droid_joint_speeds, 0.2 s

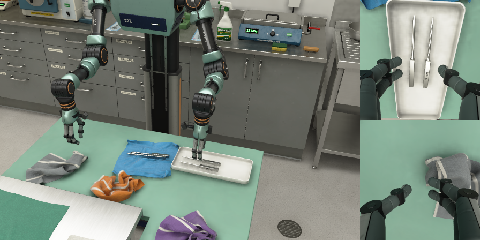R joints 35 -11 60 -2 -95 6, 595 -111 937, 0 12 -99, 100 1 0, 27, tips 0 -23 145, 12 21 147, -12 21 146. L joints 15 24 83 24 -99 -1, 493 398 922, -1 -1 -100, -100 -3 1, 59, tips 0 39 146, 12 -38 147, -12 -37 147. Torso joints 860. Base. Camera 1690 709 1884, -79 -27 -55, -32 95 1

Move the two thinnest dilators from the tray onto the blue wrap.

[0.00, 0.00, 0.01, 0.00, 0.00, 0.00, 0.79, 0.000, 0.000, 0.000, 0.000, 0.000, 0.000, 0.000, 0.000, 0.000, -0.02, 0.17, -0.13, 0.15, 0.14, -0.12, 0.53, 0.000, 0.000, 0.000, 0.000, 0.000, 0.000, 0.000, 0.000, 0.000, 0.000, 0.000, 0.000, 0.00]
